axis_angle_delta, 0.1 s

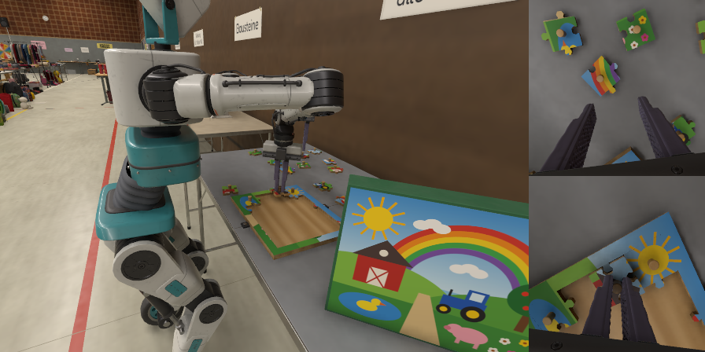R 413 -88 45, 0 1 -100, 79 -61 -1, 12. L 582 90 128, 0 0 -100, 86 -51 0, 58. Base. Camera -20 -818 458, 41 82 -40, 90 -43 4

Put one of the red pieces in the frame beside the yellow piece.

right position: 0.0 0.0 -0.4; rotation: 0.04 -0.65 0.76 0.1; gripper: 0.0
left position: 0.0 0.0 0.0; gripper: 5.9
base: 0.0 0.0 0.0
